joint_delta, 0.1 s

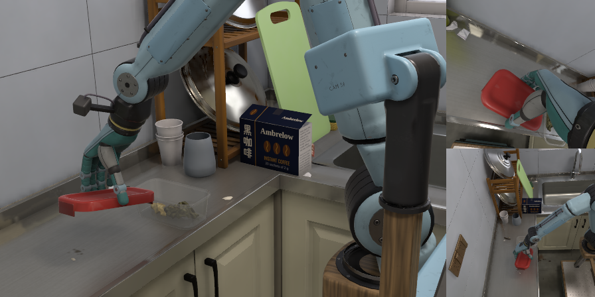R joints -28 11 -19 124 3 19 22, 735 56 113, -15 19 -97, 97 -18 -19, 93, tips 16 -10 124, 21 98 125, 4 99 125, -13 99 122, -27 91 108. Torso joints 496. Camera -47 798 582, 53 -77 -34, -83 -56 -3

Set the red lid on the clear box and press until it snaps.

R382474384513349540747485t500530504i500483502m500489500r500498500l500500500
